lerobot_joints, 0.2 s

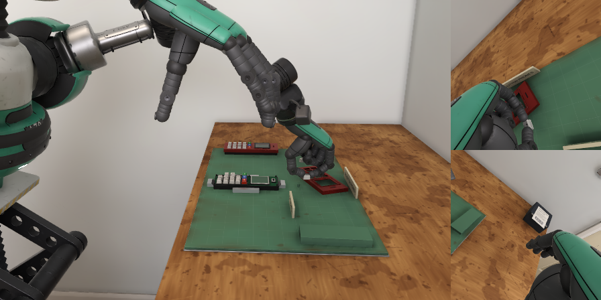R joints 6 121 34 119 102 -66 46, 496 -249 255, 0 0 -100, 100 0 0, 96, tips 15 -12 123, 21 106 124, 4 106 125, -13 107 122, -28 104 102. L joints 125 17 -122 78 83 -71 77, 647 104 41, -17 13 -98, -94 -33 12, 2, tips 18 -33 107, 18 -57 108, 7 -44 67, -10 -41 59, -22 -40 54. Torso joints 149. Base. Camera 540 -726 365, -6 95 -31, 100 7 0
{"right_j1.pos": 5.7, "right_j2.pos": 121.1, "right_j3.pos": 33.7, "right_j4.pos": 118.5, "right_j5.pos": 102.0, "right_j6.pos": -66.1, "right_j7.pos": 46.3, "right_grip.pos": 100, "right_thumb_x.pos": 14.9, "right_thumb_y.pos": -12.0, "right_thumb_z.pos": 123.1, "right_index_x.pos": 21.1, "right_index_y.pos": 105.6, "right_index_z.pos": 124.2, "right_middle_x.pos": 3.9, "right_middle_y.pos": 106.3, "right_middle_z.pos": 125.3, "right_ring_x.pos": -12.5, "right_ring_y.pos": 106.7, "right_ring_z.pos": 121.6, "right_little_x.pos": -28.2, "right_little_y.pos": 104.4, "right_little_z.pos": 102.2, "left_j1.pos": 125.4, "left_j2.pos": 17.2, "left_j3.pos": -122.4, "left_j4.pos": 77.7, "left_j5.pos": 82.8, "left_j6.pos": -71.1, "left_j7.pos": 76.7, "left_grip.pos": 2, "left_thumb_x.pos": 17.7, "left_thumb_y.pos": -33.5, "left_thumb_z.pos": 106.5, "left_index_x.pos": 18.4, "left_index_y.pos": -57.4, "left_index_z.pos": 108.0, "left_middle_x.pos": 6.8, "left_middle_y.pos": -43.9, "left_middle_z.pos": 66.6, "left_ring_x.pos": -10.3, "left_ring_y.pos": -41.2, "left_ring_z.pos": 59.4, "left_little_x.pos": -21.6, "left_little_y.pos": -40.4, "left_little_z.pos": 53.8, "t1.pos": 148.8, "forward.pos": 0.0, "left.pos": 0.0, "turn_left.pos": 0.0}

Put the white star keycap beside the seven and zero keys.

{"right_j1.pos": 5.4, "right_j2.pos": 121.2, "right_j3.pos": 33.5, "right_j4.pos": 118.7, "right_j5.pos": 101.8, "right_j6.pos": -65.7, "right_j7.pos": 46.5, "right_grip.pos": 100, "right_thumb_x.pos": 14.9, "right_thumb_y.pos": -12.0, "right_thumb_z.pos": 123.1, "right_index_x.pos": 21.1, "right_index_y.pos": 105.6, "right_index_z.pos": 124.3, "right_middle_x.pos": 3.9, "right_middle_y.pos": 106.3, "right_middle_z.pos": 125.3, "right_ring_x.pos": -12.6, "right_ring_y.pos": 106.7, "right_ring_z.pos": 121.6, "right_little_x.pos": -28.2, "right_little_y.pos": 104.3, "right_little_z.pos": 102.2, "left_j1.pos": 127.8, "left_j2.pos": 19.1, "left_j3.pos": -123.5, "left_j4.pos": 83.6, "left_j5.pos": 89.5, "left_j6.pos": -80.7, "left_j7.pos": 94.2, "left_grip.pos": 0, "left_thumb_x.pos": 17.6, "left_thumb_y.pos": -36.3, "left_thumb_z.pos": 105.1, "left_index_x.pos": 18.6, "left_index_y.pos": -53.6, "left_index_z.pos": 106.1, "left_middle_x.pos": 6.8, "left_middle_y.pos": -43.8, "left_middle_z.pos": 67.1, "left_ring_x.pos": -10.5, "left_ring_y.pos": -41.5, "left_ring_z.pos": 59.1, "left_little_x.pos": -21.1, "left_little_y.pos": -40.3, "left_little_z.pos": 54.1, "t1.pos": 150.8, "forward.pos": 0.1, "left.pos": -0.1, "turn_left.pos": 0.0}
